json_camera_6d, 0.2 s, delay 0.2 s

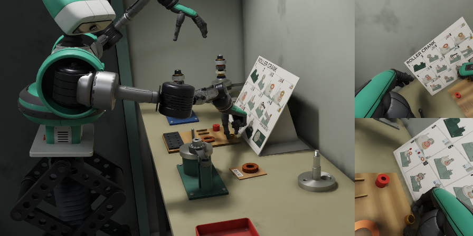R 209 59 1740, 8 94 32, 66 -29 70, 21, tips 15 21 125, 15 72 125, 6 43 75, -10 40 66, -21 39 60. L 49 -320 1791, 9 95 31, -99 13 -11, 96, tips 15 12 123, 21 -106 124, 4 -106 125, -13 -107 122, -28 -104 102. Base. Camera 660, -8 -94 -32
{"right": {"position": [0.209, 0.059, 1.740], "rotation": [-0.751, -0.154, 0.642, 0.656, -0.294, 0.696], "gripper": 0.021, "thumb": [0.015, 0.021, 0.125], "index": [0.015, 0.072, 0.125], "middle": [0.006, 0.043, 0.075], "ring": [-0.010, 0.040, 0.066], "little": [-0.021, 0.039, 0.060]}, "left": {"position": [0.049, -0.320, 1.791], "rotation": [0.147, 0.298, -0.943, -0.985, 0.129, -0.113], "gripper": 0.096, "thumb": [0.015, 0.012, 0.123], "index": [0.021, -0.106, 0.124], "middle": [0.004, -0.106, 0.125], "ring": [-0.013, -0.107, 0.122], "little": [-0.028, -0.104, 0.102]}, "base": [0.000, 0.000, 0.000]}

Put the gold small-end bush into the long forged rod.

{"right": {"position": [0.208, 0.059, 1.740], "rotation": [-0.751, -0.154, 0.642, 0.655, -0.294, 0.696], "gripper": 0.013, "thumb": [0.015, 0.027, 0.125], "index": [0.015, 0.067, 0.125], "middle": [0.006, 0.043, 0.075], "ring": [-0.010, 0.040, 0.066], "little": [-0.021, 0.039, 0.059]}, "left": {"position": [0.049, -0.320, 1.791], "rotation": [0.147, 0.298, -0.943, -0.985, 0.130, -0.113], "gripper": 0.096, "thumb": [0.015, 0.012, 0.123], "index": [0.021, -0.106, 0.124], "middle": [0.004, -0.106, 0.125], "ring": [-0.013, -0.107, 0.122], "little": [-0.028, -0.104, 0.102]}, "base": [0.000, 0.000, 0.000]}
